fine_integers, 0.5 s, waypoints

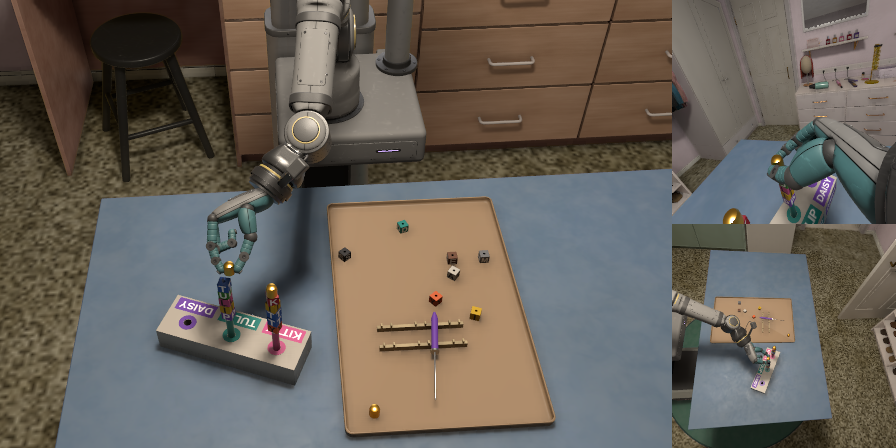R 623 -175 1032, 82 -7 -57, -9 -100 0, 4, tips 13 28 104, 14 51 105, 5 38 53. Base. Camera 1356 -87 1852, -70 6 -71, 8 100 0
62320,-17487,103244,27471,-1254,14340,393,1310,2798,10395,1355,5064,10529,512,3839,5261,0,0,0

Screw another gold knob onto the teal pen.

62536,-18680,103026,27624,-775,14430,0,1391,3741,10111,1472,4186,10262,510,3840,5251,-1,-3,-2
